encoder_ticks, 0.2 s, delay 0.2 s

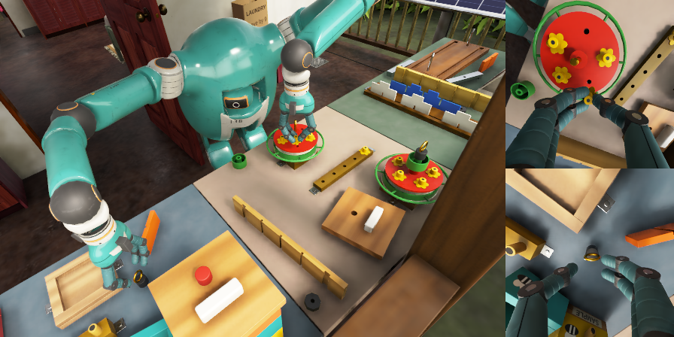R joints 107 84 -75 64 99 -91 -134, 585 -489 71, 3 0 -100, -76 65 -2, 34, tips 0 -26 146, 12 25 146, -12 25 146. L joints 150 49 -103 103 -57 74 117, 444 24 124, -1 1 -100, 75 66 0, 3, tips 0 11 145, 12 -9 146, -12 -9 147. Torso joints 376. Base. Camera 996 -331 654, -67 25 -70, 44 89 -10
3261,2999,1196,2781,3175,1011,525,34,0,-26,146,12,25,146,-12,25,146,3750,2601,872,3225,1394,2894,3375,3,0,11,145,12,-9,146,-12,-9,147,376,0,0,2048

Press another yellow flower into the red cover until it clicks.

3261,2999,1196,2780,3175,1011,525,34,0,-26,146,12,25,146,-12,25,146,3747,2603,871,3229,1392,2889,3376,0,0,4,142,12,-4,144,-12,-3,144,376,0,0,2048
